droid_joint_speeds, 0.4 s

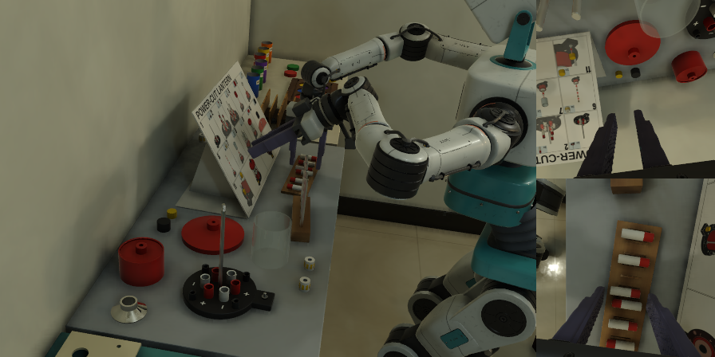R joints 97 -2 -112 59 -72 75 -49, 535 18 49, 0 0 -100, 96 28 0, 64. L joints 106 76 -99 135 -135 81 -98, 508 354 230, 76 25 -60, -32 95 0, 27. Torso joints 288. Base. Camera -83 1420 819, 41 -78 -48, -87 -50 7

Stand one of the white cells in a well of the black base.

[-0.01, -0.01, 0.00, -0.01, 0.00, 0.00, -0.01, 0.50, -0.12, 0.23, -0.06, -0.03, -0.45, -0.39, -0.09, 0.79, 0.000, 0.000, 0.000, 0.000]
